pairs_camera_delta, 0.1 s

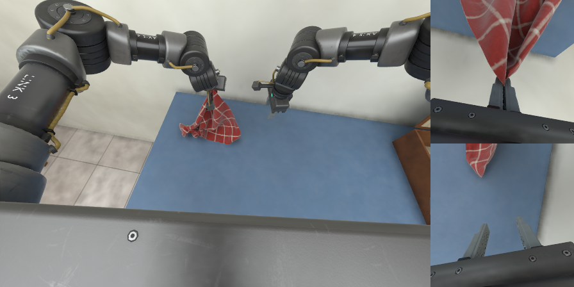R 218 -137 700, -1 31 95, -5 -95 31, 50. L -6 -237 708, 13 -21 97, -98 -16 10, 2. Base. Head 3 60. Camera 744, 0 -50 -87

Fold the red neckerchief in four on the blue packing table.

L: position x=+1 y=-7 z=-35 rotation rx=+1.5 ry=+0.0 rz=+0.0 grip=-2 | base forward=+0 left=+0 turn_left=+0.0
